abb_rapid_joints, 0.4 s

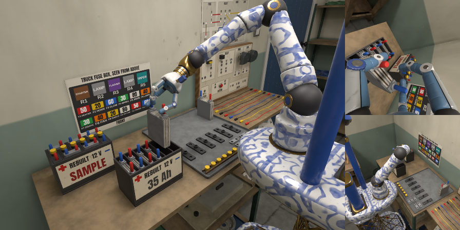R joints 33 37 68 116 46 29 -50, 431 356 351, -1 87 -50, 83 29 47, 51, tips 0 -44 145, 0 0 135, -48 29 145. Torso joints 593. Base. Camera -193 747 666, 71 -55 -45, -63 -78 -4
MoveAbsJ [32.6,36.9,67.6,116.0,46.3,29.2,-49.9], vmax, fine, tool0;
g_MoveTo 50.5;
Set_thumb [0.0,-43.7,145.4];
Set_index [-0.3,-0.3,135.1];
Set_middle [-47.7,28.6,145.5];
Set_torso [593.5];
Set_base [0.0,0.0,0.0];

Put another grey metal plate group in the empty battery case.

MoveAbsJ [32.0,35.2,69.4,117.9,47.5,27.1,-49.4], vmax, fine, tool0;
g_MoveTo 35.3;
Set_thumb [0.0,-20.0,139.8];
Set_index [-0.4,-0.5,135.1];
Set_middle [-20.5,4.8,140.5];
Set_base [0.1,0.0,0.0];
